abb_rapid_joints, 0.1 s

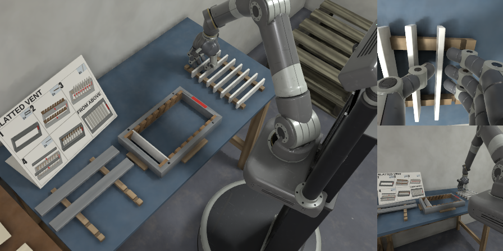R joints 37 39 1 99 -8 42 -35, 545 -341 48, 10 -3 -99, 96 -25 10, 16, tips 0 -21 176, 30 19 178, 0 18 178, -30 18 178. Torso joints 730. Camera 76 880 1392, 22 -54 -81, -89 -46 6
MoveAbsJ [36.7,39.2,0.7,99.1,-7.9,42.1,-34.9], vmax, fine, tool0;
g_MoveTo 15.7;
Set_thumb [0.0,-20.8,175.9];
Set_index [30.3,18.6,178.3];
Set_middle [0.0,18.2,177.7];
Set_ring [-30.3,18.1,177.8];
Set_torso [729.7];

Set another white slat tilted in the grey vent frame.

g_MoveTo 10.2;
Set_thumb [0.0,-15.8,175.9];
Set_index [30.3,12.6,178.3];
Set_middle [0.0,14.2,177.7];
Set_ring [-30.3,14.1,177.8];
